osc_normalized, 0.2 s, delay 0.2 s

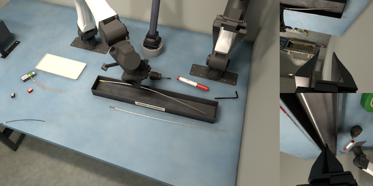R 277 29 875, -4 51 -86, -100 -6 1, 1. L 212 288 1073, 72 -6 -69, 6 100 -2, 39. Camera 768 251 1592, -53 -23 -82, -34 94 -4

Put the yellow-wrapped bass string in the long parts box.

[-0.012, -0.014, -0.130, -0.033, -0.006, 0.002, 1.00, 0.000, 0.000, 0.000, 0.000, 0.000, 0.000, -0.05]
